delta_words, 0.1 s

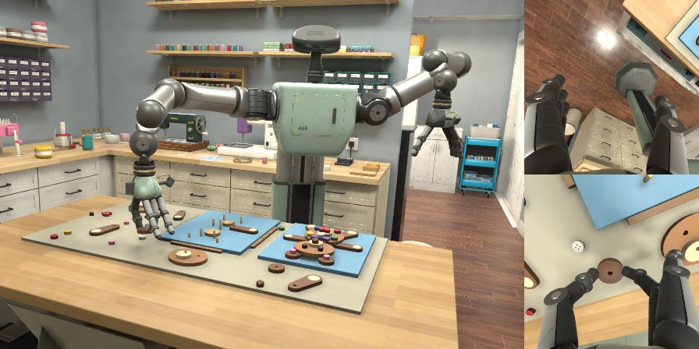R -312 394 1185, 1 100 -1, 78 -1 -63, 33, tips 0 -28 145, 23 85 143, 0 22 146, -23 85 143. L 593 190 1469, 0 100 0, -99 0 -14, 126, tips 0 76 145, 23 -74 147, 0 -74 147, -23 -74 147. Base. Camera 1324, 1 19 98, 100 -4 0

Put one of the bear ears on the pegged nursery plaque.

R right 51 up 5 away 23 tipaway 1 cw 9 close 14t500517495i500504497m500476491r500504497 L right 0 B500500500
